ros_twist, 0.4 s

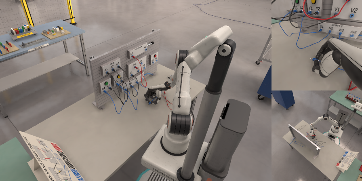R 403 -345 23, 4 55 -84, 100 -6 1, 0, tips 24 51 154, 26 78 157, 10 62 95, -14 58 85, -30 58 76. Base. Camera -100 718 1093, 40 -67 -63, -85 -52 1

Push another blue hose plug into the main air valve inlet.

twist: {linear: {x: 0.002, y: 0.001, z: 0.005}, angular: {x: 0.00, y: 0.00, z: 0.00}}
gripper: {position: 0.000}
thumb: {thumb_x: 0.002, thumb_y: 0.000, thumb_z: -0.001}
index: {index_x: 0.001, index_y: 0.000, index_z: 0.000}
middle: {middle_x: 0.000, middle_y: 0.003, middle_z: -0.010}
ring: {ring_x: -0.002, ring_y: 0.005, ring_z: -0.007}
little: {little_x: -0.001, little_y: 0.003, little_z: -0.007}
cmd_vel: {linear: {x: 0.000, y: 0.000}, angular: {z: 0.000}}
